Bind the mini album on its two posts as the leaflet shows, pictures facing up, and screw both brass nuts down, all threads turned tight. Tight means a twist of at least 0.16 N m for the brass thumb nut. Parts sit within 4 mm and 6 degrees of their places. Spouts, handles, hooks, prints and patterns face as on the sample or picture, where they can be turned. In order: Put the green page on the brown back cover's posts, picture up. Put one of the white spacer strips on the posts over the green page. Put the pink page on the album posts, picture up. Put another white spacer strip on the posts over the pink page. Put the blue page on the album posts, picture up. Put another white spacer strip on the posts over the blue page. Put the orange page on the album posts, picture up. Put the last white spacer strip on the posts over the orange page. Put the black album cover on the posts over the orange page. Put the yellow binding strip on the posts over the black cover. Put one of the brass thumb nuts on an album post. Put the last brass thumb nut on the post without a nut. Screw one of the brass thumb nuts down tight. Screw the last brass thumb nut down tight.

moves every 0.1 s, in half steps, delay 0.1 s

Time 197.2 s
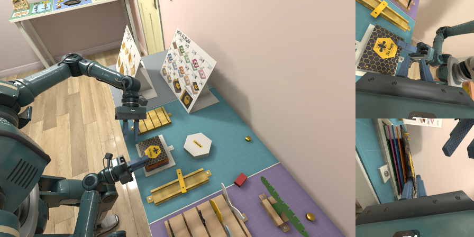C549 R460666342592500539493402516009e409674246 L443650353497563422418454466026e378610431

R474506490e493500488
R473508488e493500488
R470508485e498500487
R466504484e507498487
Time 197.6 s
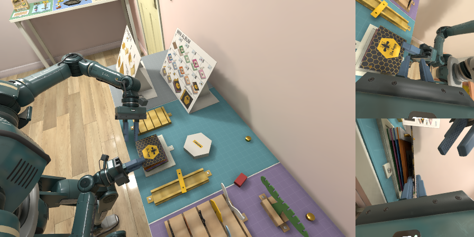C549 R455666340592498539492402516009e408674245 L443650353497563422418454466026e378610431

R471482487e508496491
R483444492497496500540e508496497
R489430498494478492540e532484472
R492430503488456481540e566462436
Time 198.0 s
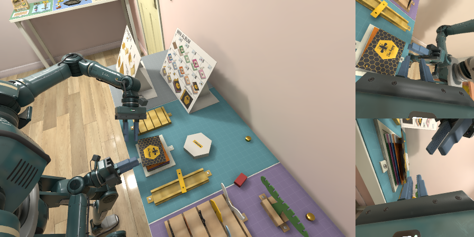C549 R450659338591500542492402517017e410673243 L443650353497563422418454466026e378610431

R492444503483440471540
R490462505481432468540
R489472503482428467540
R489474500482430467540
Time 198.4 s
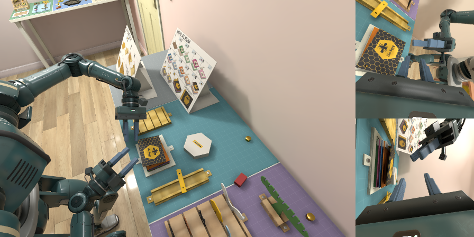C549 R448648339562491578463409519054e426661226 L443650353497563422418454466026e378610431

R491482497485444469540
R494486497489460476539
R496490499492468482500
R496490499495472482500
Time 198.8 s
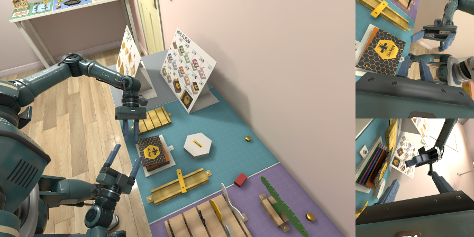C549 R446644339527491596440420509091e436643212 L443650353497563422418454466026e378610431

R497492497494474480500
R498494496492476482500
R501496496494478483500
R500494497495480485500
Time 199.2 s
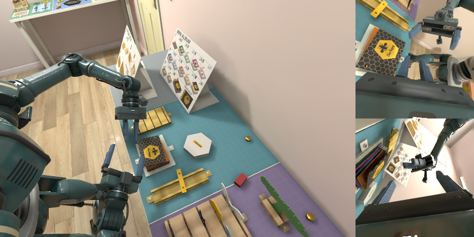C549 R446642338507493599429430500107e437638210 L443650353497563422418454466026e378610431

R501492496497480483500e544432506
R500492494497480483500e534440507
R500492494495478479500e533438509
R503488491495470468500e533432512
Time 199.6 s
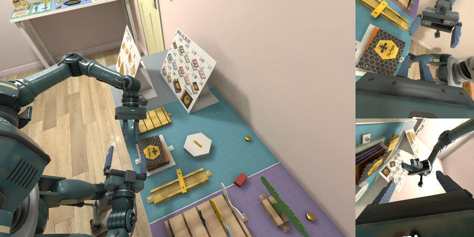C549 R446640337491496600421439491107e447624211 L443650353497563422418454466026e378610431

R508484488494464454500e529432513
R512486484494460442500e525434515
R516490482496460434500e522440518
R523494481499464428500e516448515
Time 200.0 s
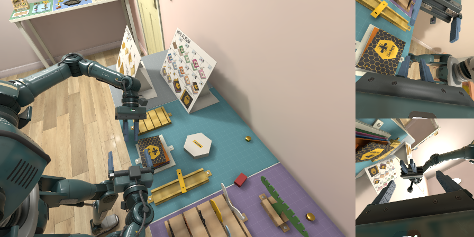C549 R448637335466508594410470470107e453610213 L443650353497563422418454466026e378610431

R528498482500466426500e513454515
R533506482502468425500e510462515
R535514483502470425500e509470514
R539520485502472425500e506470511
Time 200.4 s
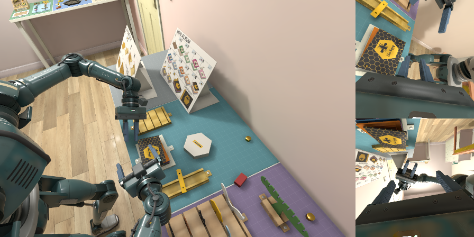C549 R454638331454530584417519448107e456600216 L443650353497563422418454466026e378610431

R542524487499472425500e506470511
R545530487492474424500
R545534490488476425500
R548540490482476426500
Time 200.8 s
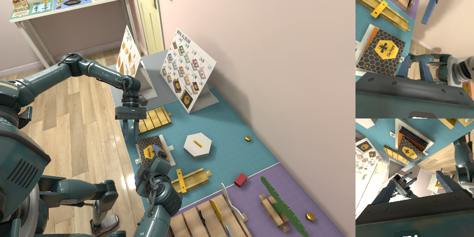C549 R463643328463556574451555433107e458593219 L443650353497563422418454466026e378610431

R548542490476478426500
R548540490471482426500
R546538491466486428500
R546538491462490429500
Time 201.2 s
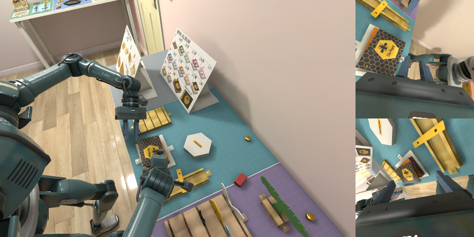C549 R473652326491582557494556418107e459583225 L443650353497563422418454466026e378610431

R545536490458494431500
R543534489455496434500e505448597
R542530490454496435500e518506580
R538522494463498443500e526542560
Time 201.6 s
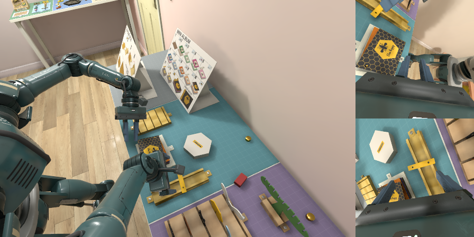C549 R482660324532590529520524405107e460567244 L443650353497563422418454466026e378610431

R528514499472500457500e523548543
R516506501484500474500e514534526
R506504500493500488500
R501500499
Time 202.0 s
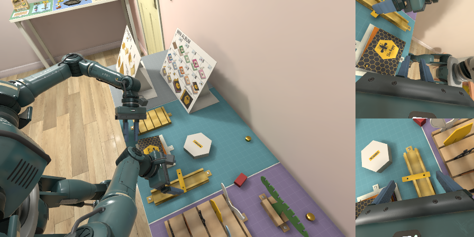C549 R487663324556582514523500403107e464576254 L443650353497563422418454466026e378610431

hold
hold
hold
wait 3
R495498509501490501500e502510489 L500480511501500499500
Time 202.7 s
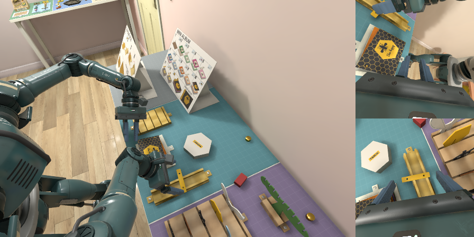C549 R487663323556582513523500403107e464576254 L443650353497563422418454466026e378610431

R489498517501480501500e506524476 L499460527501498499540
R484496523504472501500 L500452544506488497540
R481494529506466500500e502518474 L502454554510478495540
R480492533506464500500e502520474 L502466554512474493500
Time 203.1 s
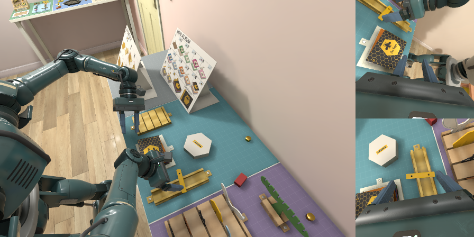C549 R485662327553582524538502408107e465579250 L443642360502565424419457460044e375607433

R478494532504462501500 L500480550515470492500
R478494532506462500500 L500490547515470492500
R478494532506462500500 L500490547514470491500
R478494532507462501500 L500490547514470491500
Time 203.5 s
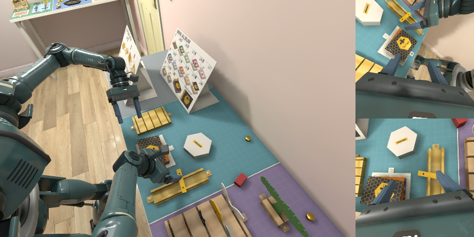C549 R480661334544580541562505422107e465582246 L444638371522572434428467439070e364601437

R480492530506462503500 L500490547515468492500
R478492529504462501500e497486500 L500490547515468492500
R476492529506462500500e499496499 L499490548515470492500
R474492531506462500500e501508496 L499490548514470491500
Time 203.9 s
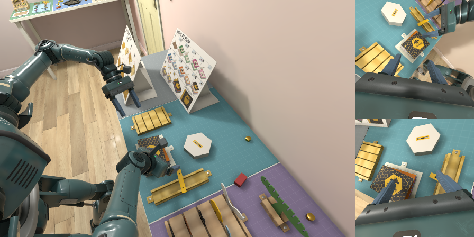C549 R475659341530579554582508443107e465581245 L444635381540577450443479421070e354598439

R477494530506464500500 L499490548514470491500
R477492530506462500500e500496508 L499488548515470492500
R476494529504462501500e503510503 L497490547515470492500
R477492528506462500500e504516501 L499490542512472493500
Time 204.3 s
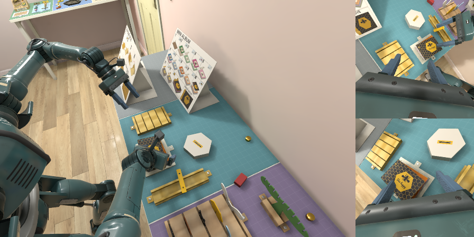C549 R470657347513576563594510468107e465581245 L443633392555578469461491408070e346596440

R475492526506462500500e504516507 L498490537511476494500
R474490528506460500500 L497492530510482495500
R474492528506460500500 L498496523506486497500
R475494526506462500500 L500498511
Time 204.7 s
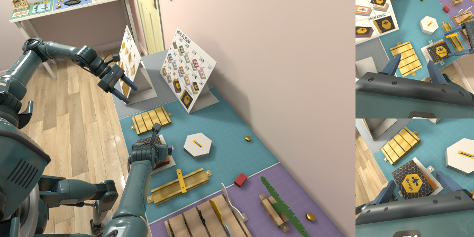C549 R465656353494574568599511496107e466585246 L443631399562577485476500403070e341596440

R477496525506462500500
R477496525506464500500
R478502521504470501500
R486516512503480500500
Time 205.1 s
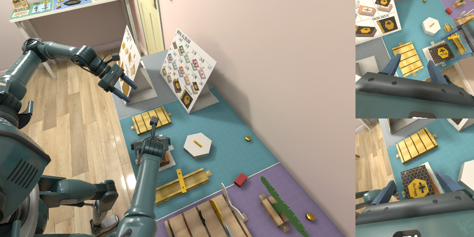C549 R460655358476571567597511523107e467596249 L443631400562577486478500402070e341596440

R495528506501490499500
R497522503
hold
R500502500500500500500
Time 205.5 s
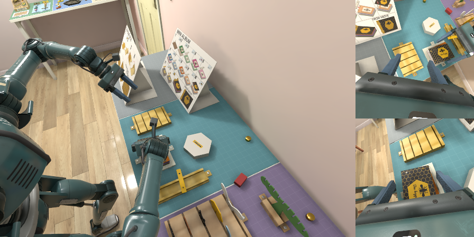C549 R459659360472570565595511529107e468601251 L443631400562577486478500402070e341596440

R501500499
hold
hold
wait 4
R500512497501500501500
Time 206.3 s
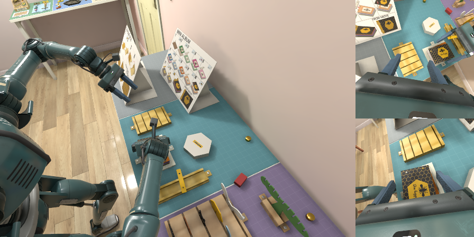C549 R459659359472570565595511529107e468601251 L443631400562577486478500402070e341596440

R500524494
R498528496501500501500
R499526499
R499522499
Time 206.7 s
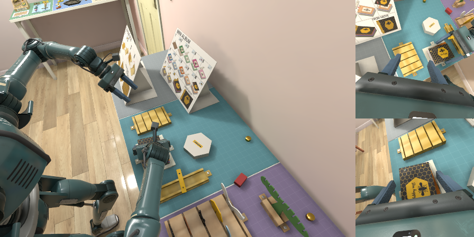C549 R459663359471569566595511529107e467604250 L443631400562577486478500402070e341596440

R499518499
R500512500
hold
hold
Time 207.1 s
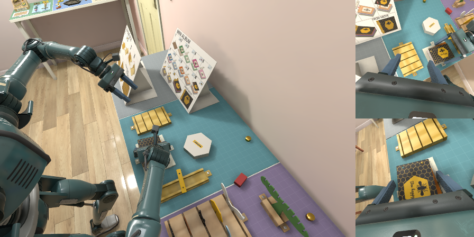C549 R459667358471569566595511529107e467606251 L443631400562577486478500402070e341596440

R499498499500500500486
hold
R500500500
hold
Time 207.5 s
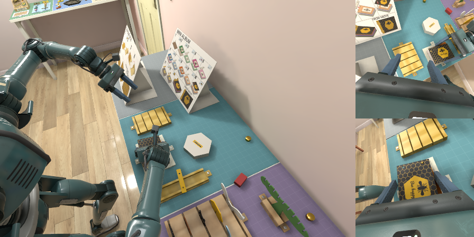C549 R458666358471569566595511529094e467606251 L443631400562577486478500402070e341596440

R500500500500500500497
hold
hold
R500500500499500504496
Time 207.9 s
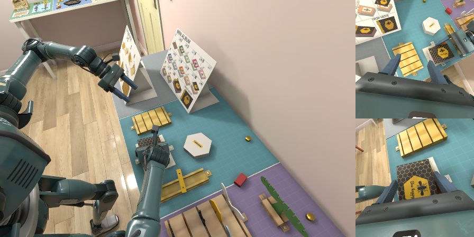C549 R458666358471569566595511529093e467606251 L443631400562577486478500402070e341596440

R500498500499500507508
R501498501499496504500
R503500500499492501500
R504500498500490500500
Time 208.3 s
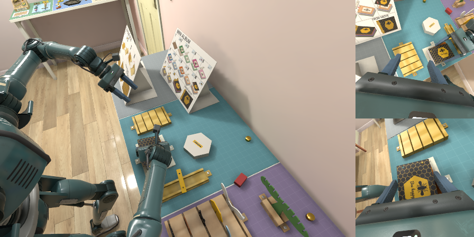C549 R459666358468569565594514531093e467607251 L443631400562577486478500402070e341596440

R504500498500490500500
R506498500499490499500
R503500500499492499500
hold
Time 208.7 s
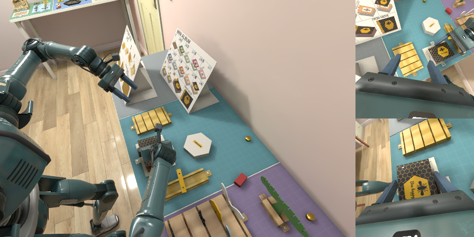C549 R460666358464570562592514538093e467609252 L443631400562577486478500402070e341596440

R500500500500498500500
hold
hold
hold
R500500500500498500500
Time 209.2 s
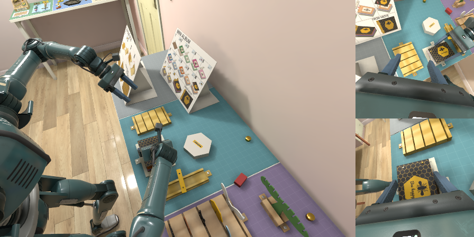C549 R460666358463570561591514539093e467609253 L443631400562577486478500402070e341596440

R503500500501494499500
hold
R500502500501498496500
R499502499501500493500
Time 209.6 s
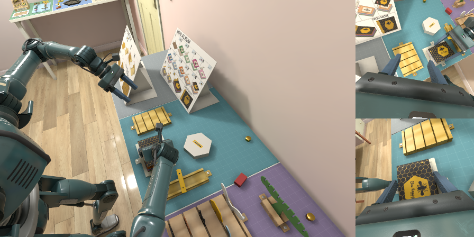C549 R460666358462570561590513542093e467610253 L443631400562577486478500402070e341596440

R499500499503500491500
R500500500503500494500
hold
hold
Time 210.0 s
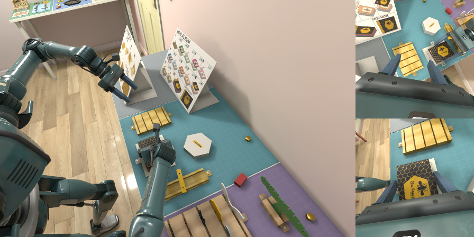C549 R460666358465570562590508542093e467609252 L443631400562577486478500402070e341596440

R500502500501502496500
R500502500503502491500
R500502500504500490500
R499504499503500491500
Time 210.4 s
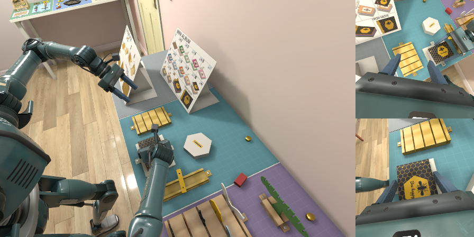C549 R460667358469571563591504541093e467608252 L443631400562577486478500402070e341596440

R500506500501500493500e501488501
R500506500
R500504500
hold
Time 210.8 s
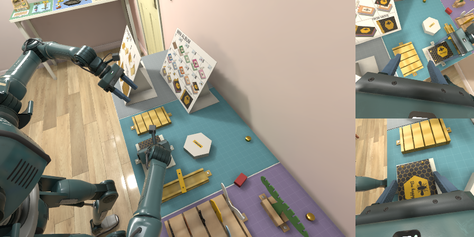C549 R460668358471572564591500541093e467607252 L443631400562577486478500402070e341596440

hold
hold
hold
R500500500500500500514
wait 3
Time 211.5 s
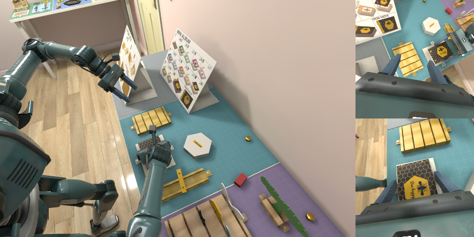C549 R460668358471572564591500541102e467607252 L443631400562577486478500402070e341596440

R501488499499502501500
R503468497499506501500
R508462491497516500500
R515478484497528500500
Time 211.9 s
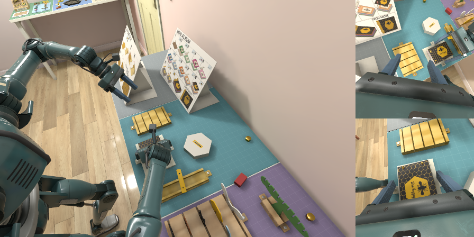C549 R460665358472572564592501540107e467605251 L443631400562577486478500402070e341596440

R521494481499534501500
R523500478499536501500
R522500477496538502500
R522500474496538502500
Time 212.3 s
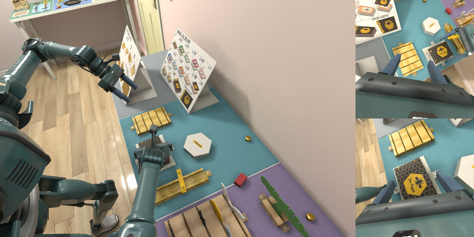C549 R464662354487573567598501518107e467596247 L443631400562577486478500402070e341596440

R522500477497538503500
R522502477497538503500
R520502475496540502500
R522502474496540502500
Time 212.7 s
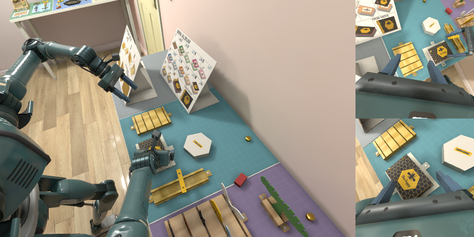C549 R468662349504575566599503490107e466587245 L443631400562577486478500402070e341596440

R523500475497540503500
R523500475497538503500e498516487
R520502475496538502500e500510492
R522500474496538502500e500510497
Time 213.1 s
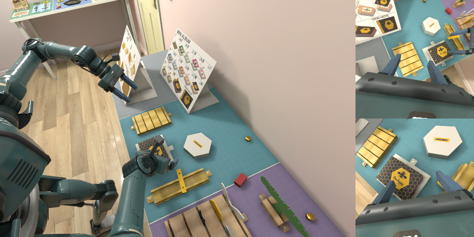C549 R473662343522577560592504462107e466591241 L443631400562577486478500402070e341596440

R522502474496538502500e501508496
R522502474496538502500e501510501
R519502474496538502500e502508507
R517502473499538501500e502504504
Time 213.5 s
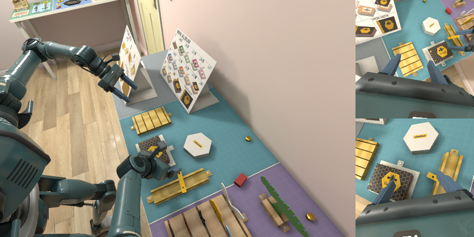C549 R478663338537579550578503437107e466593240 L443631400562577486478500402070e341595440

R519500471497538500500
R520500472496538502500
R520500472496538502500
R519502471496538502500
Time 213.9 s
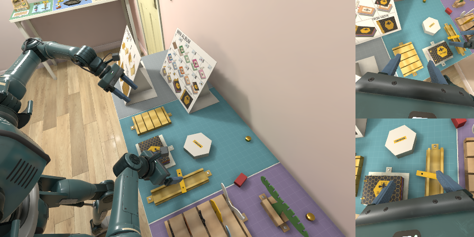C549 R482663332548580536557502418107e466594242 L443631400562577486478500402070e341595440

R516502474496534502500
R513500477499530501500
R512500481499526501500e502496507
R509500484497522500500e502496513
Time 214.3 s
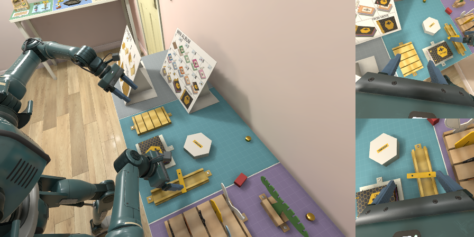C549 R485663326554581521534501406107e467595244 L443631400562577486478500402070e341595440

R507500490497514500500e502494507
R503500494500506500500e500496503
hold
hold
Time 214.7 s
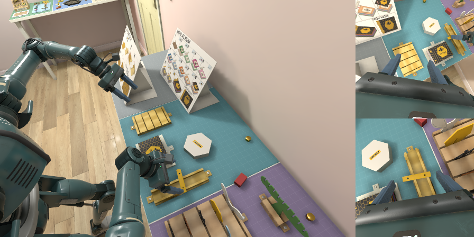C549 R487663323556582514524500403107e467594245 L443631400562577486478500402070e341595440

hold
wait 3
R509516503
R516530504
R517536502
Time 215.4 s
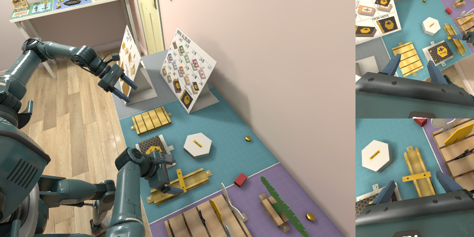C549 R487664324556582514524500403107e467595246 L443631400562577486478500402070e341595440

R514530502
R511528502
R510522501
R507514501
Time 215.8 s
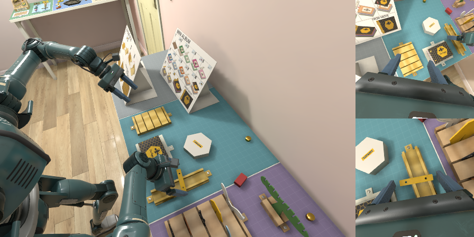C549 R491671324556582514524500403107e467599247 L443631400562577486478500402070e341595440

R501504501499500499500
hold
hold
hold
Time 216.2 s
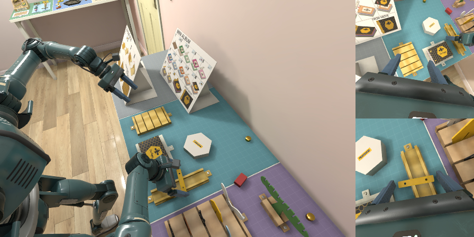C549 R491673324556582513524499403107e467600248 L443631400562577486478500402070e341595440

R500500500500500500485
hold
hold
hold
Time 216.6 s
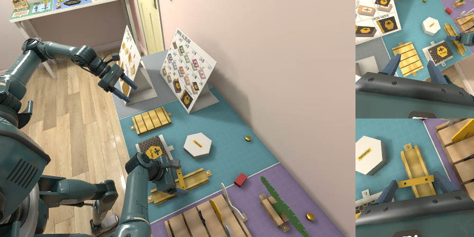C549 R491673324556581513524499403094e467600248 L443631400562577486478500402070e341595440

hold
hold
R491476497
R479452496
R468440505500488500500
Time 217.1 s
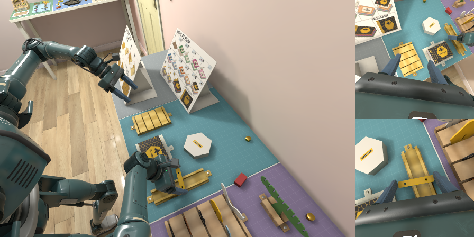C549 R490669324556581513524500403093e467599247 L443631400562577486478500402070e341595440

R464446515499476501500e497464486
R470464526499468501500e497472494
R476486532500464500500e498488493
R479500535501462501500e499498499
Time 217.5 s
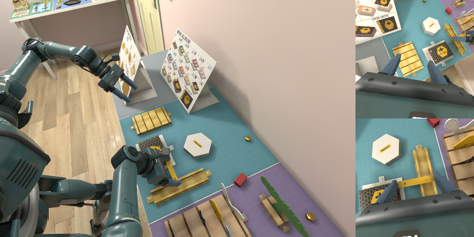C549 R483660328553582523541499409093e467593245 L443631400562577486478500402070e341595440

R479500535501462501500
R479500535500460500500
R479498535500460500500
R480498533500462500500
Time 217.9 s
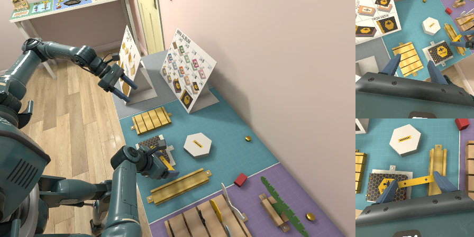C549 R479660336544582537566500425093e466592244 L443631400562577486478500402070e341595440

R477498533500462500500
R477500533500462500500e500490508
R477500533500462500500
R477500533499460501500
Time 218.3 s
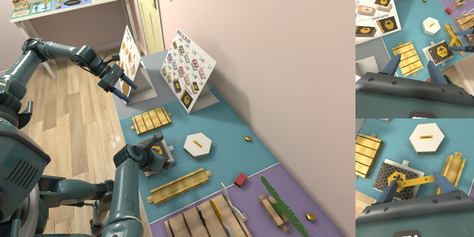C549 R474660343532582548584499446093e467591245 L443631400562577486478500402070e341596440

R476498532500460503500
R477498530501462501500
R477498530500462500500
R477500530500462500500
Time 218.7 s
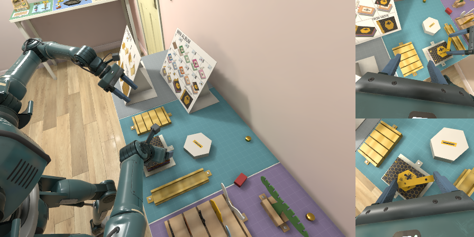C549 R469659350516582555596500472093e467590248 L443631400562577486478500402070e341596440

R477498530500462500500e501492525
R476500532500460500500e502500524
R477498530501460499500
R476500529500460500500
